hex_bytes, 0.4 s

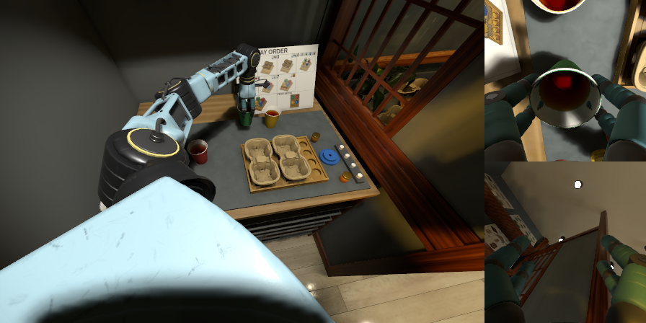R 390 69 -52, -13 -94 32, 62 -33 -71, 85, tips 18 -50 131, 19 50 131, -19 50 131, -19 -50 131. L 18 498 630, 0 100 1, 15 1 -99, 57, tips 19 37 131, 19 -37 131, -19 -37 131, -19 37 131. Base. Head 51 55. Camera 1479, 0 82 57, 100 0 0

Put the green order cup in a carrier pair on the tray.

8048047FF8008008003D6800800800800800800800800800800800800874CFB6D38088057E69E3800800800800800800800800800800800800800800800800800
